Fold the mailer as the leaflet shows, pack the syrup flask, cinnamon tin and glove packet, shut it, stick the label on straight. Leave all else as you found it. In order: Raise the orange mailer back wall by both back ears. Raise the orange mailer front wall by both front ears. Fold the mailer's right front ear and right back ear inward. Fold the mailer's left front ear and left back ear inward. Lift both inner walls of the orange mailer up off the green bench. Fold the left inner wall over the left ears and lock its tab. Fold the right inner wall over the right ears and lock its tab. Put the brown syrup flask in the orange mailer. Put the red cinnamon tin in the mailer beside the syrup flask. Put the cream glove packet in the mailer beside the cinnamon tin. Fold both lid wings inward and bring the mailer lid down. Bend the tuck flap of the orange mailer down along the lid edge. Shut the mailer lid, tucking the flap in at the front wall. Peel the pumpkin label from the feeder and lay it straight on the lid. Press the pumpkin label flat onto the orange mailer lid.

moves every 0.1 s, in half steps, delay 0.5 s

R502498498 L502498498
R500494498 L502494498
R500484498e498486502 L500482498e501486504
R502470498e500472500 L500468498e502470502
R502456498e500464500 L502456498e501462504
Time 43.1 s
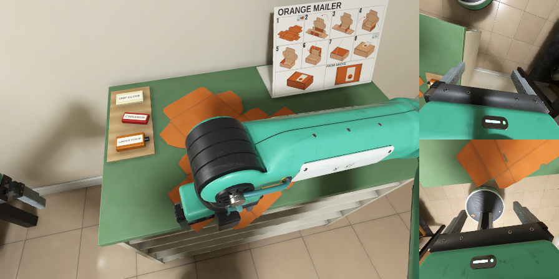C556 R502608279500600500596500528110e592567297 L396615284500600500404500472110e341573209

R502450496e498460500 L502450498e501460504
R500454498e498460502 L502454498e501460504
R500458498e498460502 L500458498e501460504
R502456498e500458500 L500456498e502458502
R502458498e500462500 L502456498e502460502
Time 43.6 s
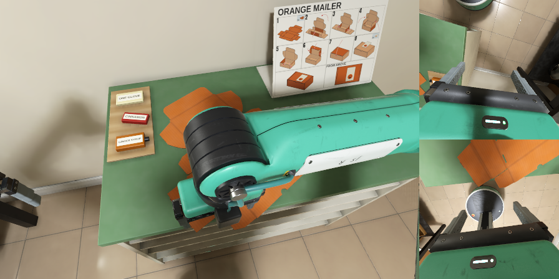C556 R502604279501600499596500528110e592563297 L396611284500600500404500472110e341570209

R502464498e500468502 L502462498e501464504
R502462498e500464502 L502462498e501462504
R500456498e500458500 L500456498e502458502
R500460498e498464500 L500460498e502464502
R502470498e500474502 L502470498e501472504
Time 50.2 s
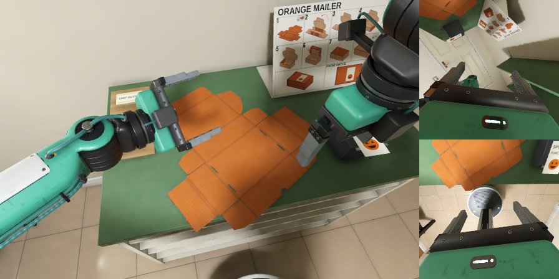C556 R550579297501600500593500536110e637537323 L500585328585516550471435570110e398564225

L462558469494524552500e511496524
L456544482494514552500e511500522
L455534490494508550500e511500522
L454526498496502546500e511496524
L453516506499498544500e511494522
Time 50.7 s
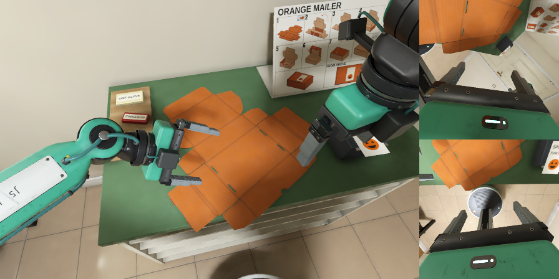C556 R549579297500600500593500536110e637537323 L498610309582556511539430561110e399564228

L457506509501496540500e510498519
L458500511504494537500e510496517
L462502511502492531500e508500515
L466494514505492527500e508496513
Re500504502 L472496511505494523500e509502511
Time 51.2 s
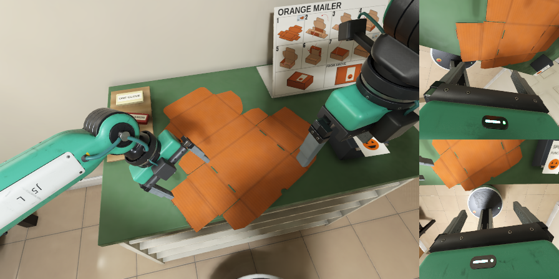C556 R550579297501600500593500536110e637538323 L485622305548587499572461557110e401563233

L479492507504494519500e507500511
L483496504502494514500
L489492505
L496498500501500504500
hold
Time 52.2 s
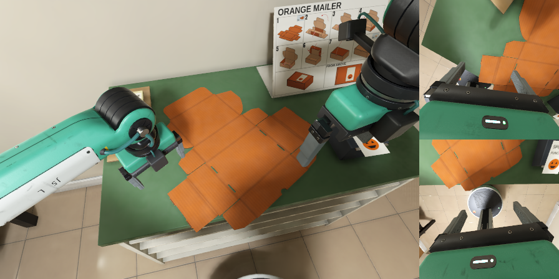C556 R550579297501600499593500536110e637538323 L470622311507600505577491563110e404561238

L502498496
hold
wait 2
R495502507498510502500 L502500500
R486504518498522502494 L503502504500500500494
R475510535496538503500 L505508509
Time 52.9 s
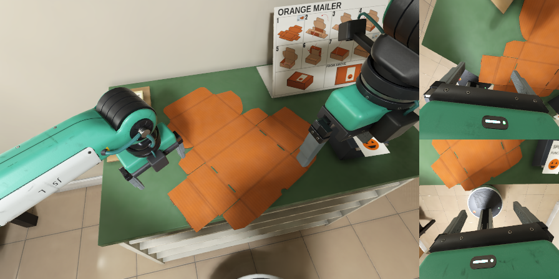C556 R550579297501600499593500536110e637538323 L470622311507600505577491563110e404561238

R466518550491552505494 L506512513500500500494
R457524567489566505500 L510516517
R454530579489576505494e485516508 L512518520502500500494
R459536584487580504500e487516506 L510520517
R465542584488582502494 L510518517500500500494
R471548585490582499500 L512518518
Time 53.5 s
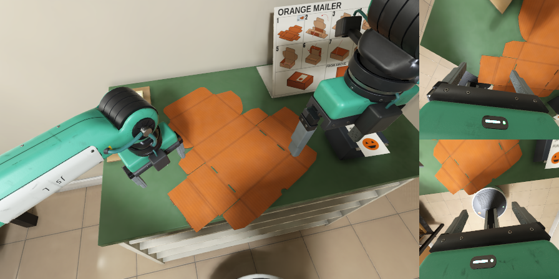C556 R546581302499600497598502520104e636539324 L471623312507600505577491563104e405562239

R477554588490582497494 L514520518500500500494
R485560591490582497500 L512520518
R491566590490582497494 L512520518500500500494
R499572589493580495500e483526506 L512522516
R507576588493580493494 L512522516502500500494
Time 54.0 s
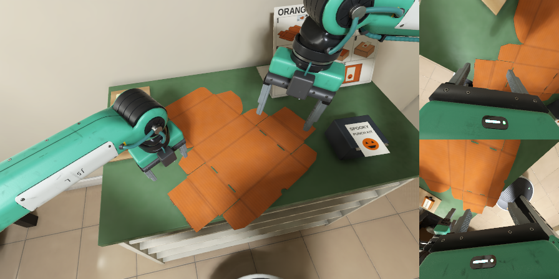C556 R535590323491599489587503451086e632544326 L473629317507600505577491563086e408565244

R516580585493582491500 L512520516
R524584584495582489494 L514520516500500500494
R532590581496582487500 L514522516
R539590575498580488496 L514522514500500500496
R540582565499572490500 L513518512
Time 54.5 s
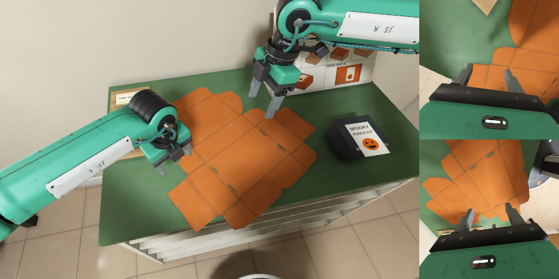C556 R531608348487598488528492404074e628552328 L477635323507600505577492563074e412568249

R536568553499560490500 L511514509
R528550536501544492500 L505510507
R517530522500528496500 L504506502
R509512509500514498500 L502502500
R504502500502504498497 L502500498502500500497
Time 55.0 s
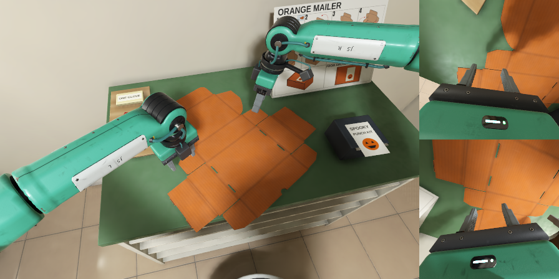C556 R538632371490599492452488413058e623561329 L480642327507600505577491563058e417572253

R500498496502500500497 L500498498
hold
R500496498
hold
hold
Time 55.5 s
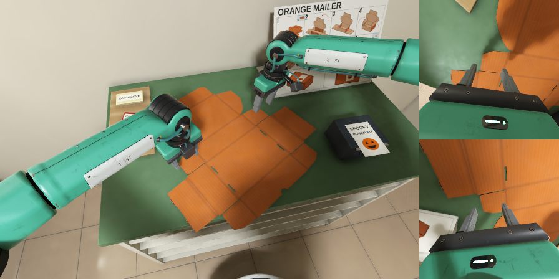C556 R545645381493600494423491437058e621567329 L482644330507600505577491563058e419573255

hold
hold
R500496496
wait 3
R497518494 L502518498
R495538491 L506536501
R495542491 L506540503
R497530494e479512504 L504530502
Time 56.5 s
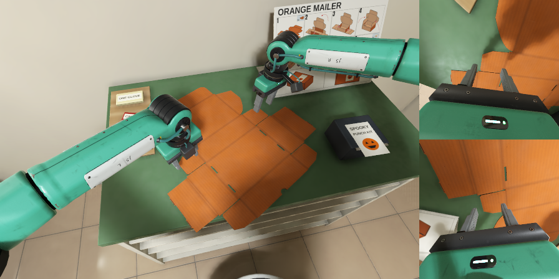C556 R545644381493600494423491437055e621566329 L482644330507600506577491563055e419573255

R495516493 L504518500
R493506491 L506506503
R493502491 L507502505
R495500493 L509502505
R495496495 L507498505
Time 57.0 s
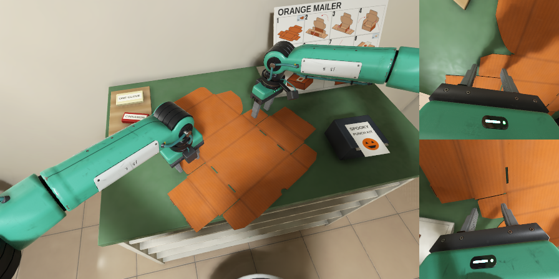C556 R544652380493600494423491437055e620570329 L483652330507600506577491563055e421577256

R495492495 L508494503
R495486493 L508488503
R493478491 L508478503
R491468489 L510468503
R488464486 L511462505
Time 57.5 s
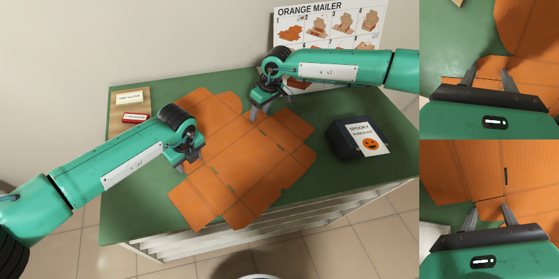C556 R543654378493600495423492437057e619570329 L484653331506600505577492563057e422578257

R482462484500500500500 L517460510500500500500
R478462481500500498500 L522460515
R475466477500500498500 L526462519500500500500
R473472474 L528468520500500502500
R473476474500498500500 L528476520
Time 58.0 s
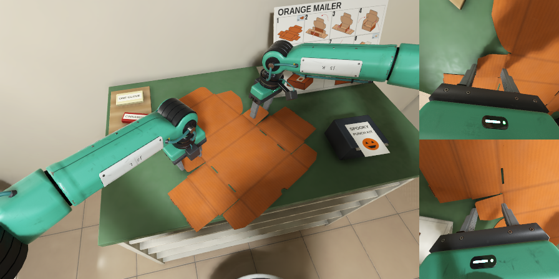C556 R542649378494600495423492437057e619568329 L485649332506600505577492563057e422576258

R478482479 L522480517
R495480493498500504500 L504480500502500496500
R517480512 L484482484503500494500
R535498525498500504500 L465500470505500495500
R541520529498500504500 L459522461
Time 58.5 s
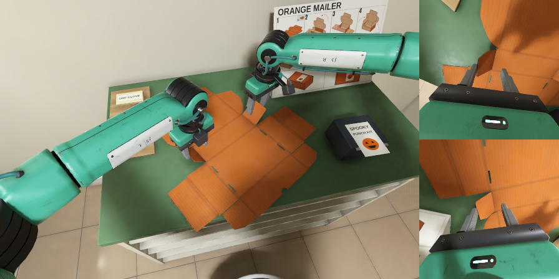C556 R537639374496600497422495437056e618562330 L490639336503600503577496564056e427571263

R537532529 L464532465
R528530522 L475530477e480508479
R515518510 L485518488
R506504501500500500500
hold
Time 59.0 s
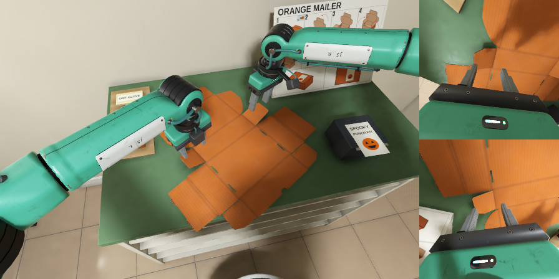C556 R540638376494600495423492437055e620561330 L487637333506600506577492563055e424570260

hold
R495514495 L504514500
R491528493 L507530505
R489528491 L509530507
R489516491 L509520507
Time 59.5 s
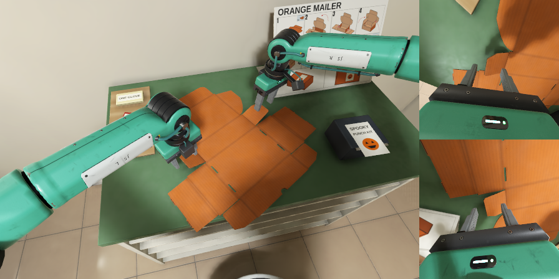C556 R545643381493600495423491437055e622565329 L482643329506600506577492563055e419572255

R490506487 L513506508
R488498484 L515498508
R488492486 L513492508
R487488488 L511488507
R489484491498500502500 L509482507502500496500
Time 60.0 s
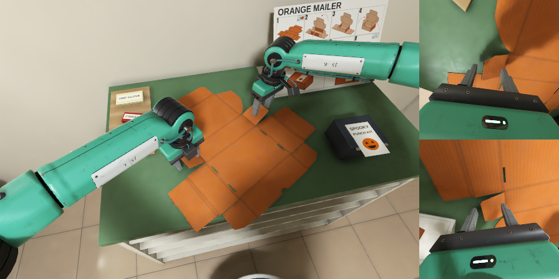C556 R543648379493600494423491437055e620568329 L483648331506600505577492563055e421575256

R489482491496500503500 L509480507
R486480486494500501500 L515478510501500494500
R480476483488498497495 L520476515495502489494
R478484483477496487500 L518484516483504478500
R479496487467494476484 L512498516469504470483
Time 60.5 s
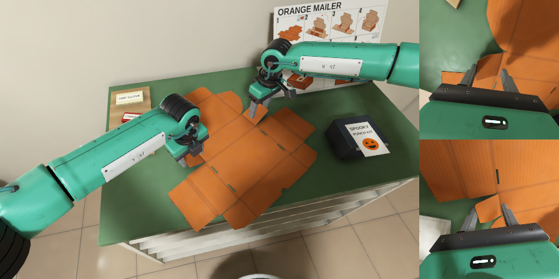C556 R541647377494600495423492437057e619567329 L487647333506600505577492564056e424575259

R486506496466496468500 L501508512461504473500
R494510501470496466466 L494510503461506477466
R500506500481496477500 L496504498475504487500
R500498496
L503498494500500500500
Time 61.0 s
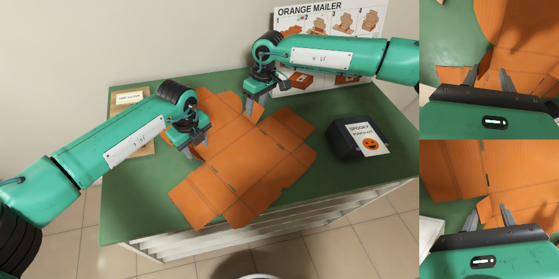C556 R536643374500598481423488437041e612566330 L491642337519598496577487563040e426575261

hold
hold
hold
hold
R502498496
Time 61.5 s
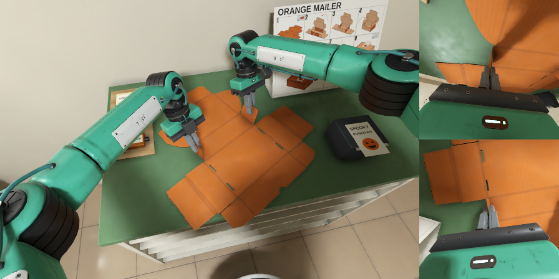C556 R534644374519591463423490437003e587571328 L490644338532591474577491563002e436580267

R504498497
hold
hold
hold
R507496495505500509500 L499496494512500503500
R511494493511498524500 L498494488527500507500
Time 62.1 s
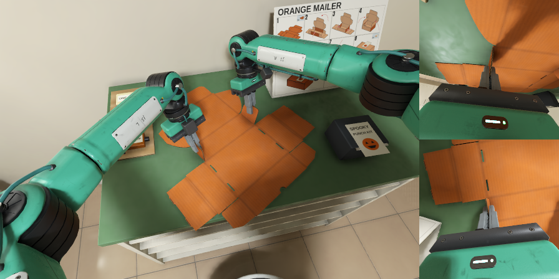C556 R534644374519591463423490437003e587571328 L490644338533591474577490563002e435580267

R517490490517498542500 L496490481545504510500
R520488486521496555500 L495490477559510511500
R518490486521492561500e645508488 L487492476566516508500
R514492488520488563500e626524477 L480494479566522504500
R510496487517484561500 L472498482563530500500
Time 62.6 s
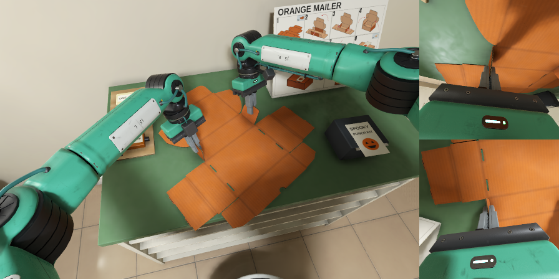C556 R535644374514593465424487436003e590571329 L490644338532593480577487562002e434580266

R505500489515482558500 L468502484561536497500
R503504490517478557500 L465506488559538499500
R501504490519474555500 L467506490557540499500
R501504492520474547500 L473506491550540500500
R500504496519474539500 L477506493542538503500
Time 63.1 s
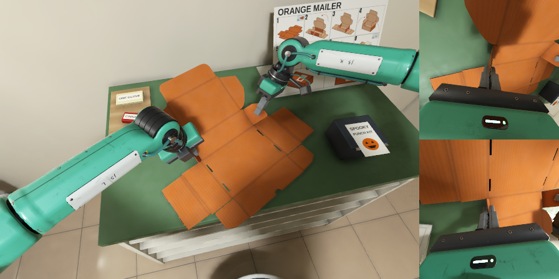C556 R539642371463591479443461428003e628572327 L488642333530591530585460535002e413579247

R499504496518474532500 L478506495538536505500
R499504496518472530500 L478508497536536504500
R499504496521472529500 L480506500533536506500e514568469
R497504496523470527500 L480504500533540508500e528590471
R495504495527464527500 L478506501539548511500e536586486
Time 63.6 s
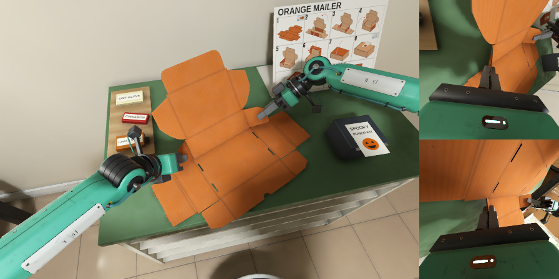C556 R539644368428566477484452414003e645587318 L480643331551565556585452479002e402586224

R493502495533458528500 L475504503543552511500e537566507
R491502493537458527500 L475502505544552516500
R491500491543460525500 L477500505546550522500
R492500487550466522500 L482498502549546526500
R492498485554470521500 L482496500551544530500
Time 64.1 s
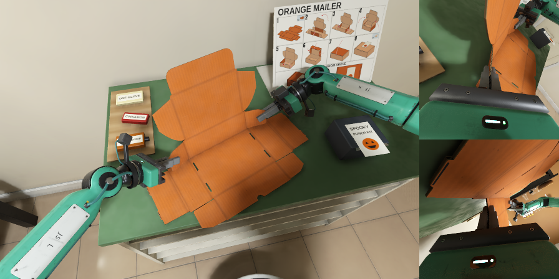C556 R538645368418547466520469407003e642598315 L475645331570547554570468437003e403601215

R490496483558472517500 L484494500548540534500
R490496483561474514500 L484494500548540538500
R488496482561476510500e518486500 L486496498545538540500
R488494482562478504500 L488496499543536544500
R488494480563478500500 L490496497541536545500
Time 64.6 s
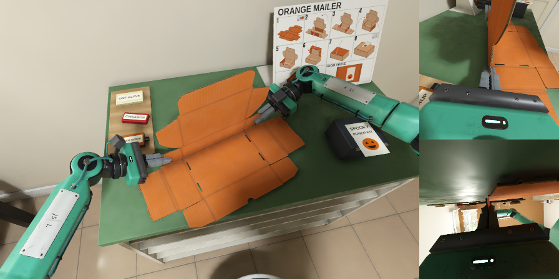C556 R535646366422542454556513418003e632603317 L469645332583542536534514407002e411612219

R489494478563480496500 L492496497540532549500
R488494480563482494500 L495496495540528551500
R490496481557484493500 L497496496535522547500
R494496483543488493500 L499498496526516535500
R497496490527492495500 L499500496517510522500
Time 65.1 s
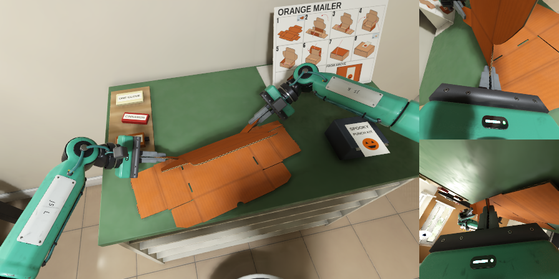C556 R532645361428558463569557455003e637601316 L465644333577557528486558420002e411608224

R499500496514496500500
L498506500503500506500
hold
L498504498
hold
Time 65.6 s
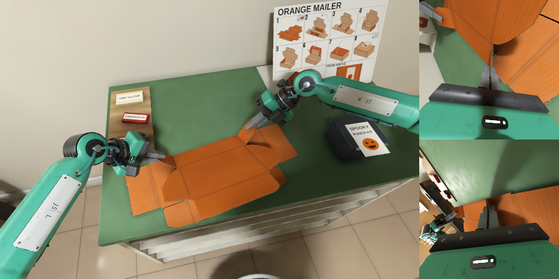C556 R529644356436575486576565497003e644596315 L464643332558574533446566447002e408602223

R500502498498502502500 L496504498498498498500
R500504502486506502500 L494506499491494489500
R501504506469512506500 L492506501481488475500
R505504509448518510500 L489506505467480460500
R507504511434524510500 L489506507456474448500
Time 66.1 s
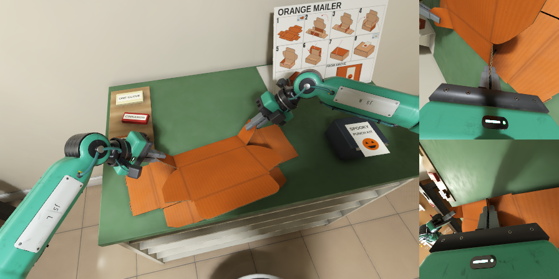C556 R529644356436576487576565499003e644596315 L464643332556575534444565449003e407601223

R505502511430530510500 L489504505452468448500
R505502509431536508500 L492504501452462450500
R506502503433542506500 L494504499454458452500
R506500501441540503515 L496502498457458456515
R504498500452532500500 L498500498464466467500
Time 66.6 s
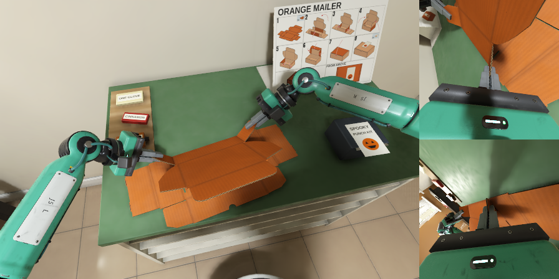C556 R529645358430566474571564471003e642599315 L462644333570566527466564431002e409604224

R504498502462524499540 L498500500471476476540
R502498502470514496527 L498498502476486483527
R509494505479506493528 L490494499479494489528
R527484513483502494500 L473482493481498492500
R545476514489498493509 L458476481486502496509
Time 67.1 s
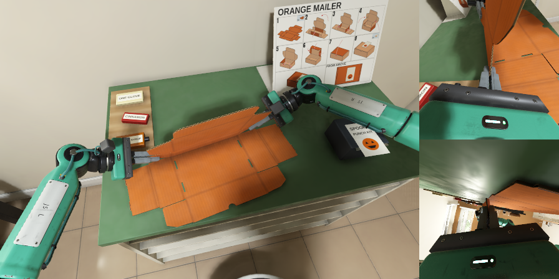C556 R530646360416545468548532419014e641606312 L460646334583544533519532407014e412610223

R552472502501488490500e512466514 L458472467495512507500
R551474482516474488500 L474474452504526521500
R537482458534458484500 L501482442514542536500e478458501
R526492439547448482494 L522492436523552545494e478458501
R522494432551444480500 L528494435524556549500
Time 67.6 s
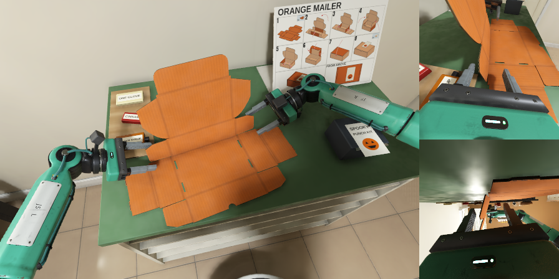C556 R535644363415541466541509409074e641605312 L456644333586541531530509405073e412610223

R520496432553442480497 L530498435524558549497
R517500430553442480500 L534500438524558549500
R511506427553444480496 L540506438524558549496
R507510424553444478500 L546512439526558550500
R503514424551444478497 L550516442526556550497
